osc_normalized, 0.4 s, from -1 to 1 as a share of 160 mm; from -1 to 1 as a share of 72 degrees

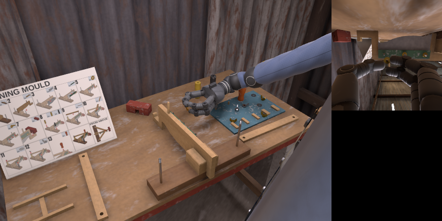R 787 -353 920, 7 99 -14, -100 8 5, 5, tips 0 -15 159, 15 16 160, -15 8 158. Base. Camera 58 247 1593, 67 -45 -59, -58 -82 -3

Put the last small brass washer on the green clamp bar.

[0.053, 0.220, 0.023, 0.081, -0.133, 0.009, 1.00, 0.000, 0.000, 0.000, 0.000, 0.000, 0.000, 0.000, 0.000, 0.000, 0.000, 0.000, 0.000]
